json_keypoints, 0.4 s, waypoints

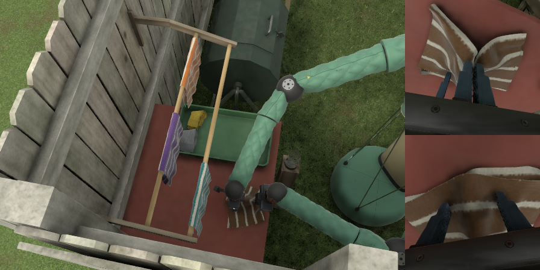R 984 -118 24, 0 0 -100, -51 -86 0, 66. L 894 -63 77, 27 -20 -94, 49 87 -4, 4. Base. Camera 1178 288 1820, -10 -40 -91, -91 41 -8
{"right": {"points": [984.0, -118.9, 144.4, 1005.4, -81.7, 24.5, 961.6, -155.3, 24.4]}, "left": {"points": [860.9, -39.3, 190.0, 899.7, -52.6, 76.5, 887.9, -73.8, 77.6]}, "base": [0.0, 0.0, 0.000]}

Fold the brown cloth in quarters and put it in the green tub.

{"right": {"points": [999.5, -129.7, 134.7, 997.0, -81.0, 18.8, 956.8, -143.7, 17.4]}, "left": {"points": [860.9, -39.4, 189.9, 900.1, -51.9, 76.5, 887.5, -74.6, 77.6]}}
